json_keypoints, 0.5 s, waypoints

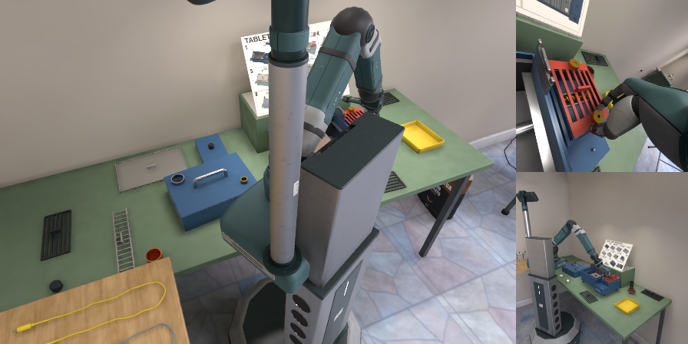R 134 -574 158, -2 -1 -100, 13 -99 1, 16, tips 12 25 124, 18 66 126, 7 45 70. Base. Camera -328 499 960, 52 -51 -69, -72 -69 -3
{"arm": {"points": [136.6, -573.4, 278.2, 131.8, -556.7, 158.1, 136.6, -592.2, 158.4], "thumb": [12.5, 24.7, 124.3], "index": [18.4, 66.1, 125.5], "middle": [6.9, 44.9, 69.6]}, "base": [0.0, 0.0, 0.000]}

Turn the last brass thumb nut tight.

{"arm": {"points": [136.7, -573.5, 278.3, 132.8, -564.7, 158.3, 135.4, -584.5, 158.4], "thumb": [10.4, 44.8, 123.1], "index": [23.7, 46.1, 121.7], "middle": [6.9, 44.9, 68.8]}}
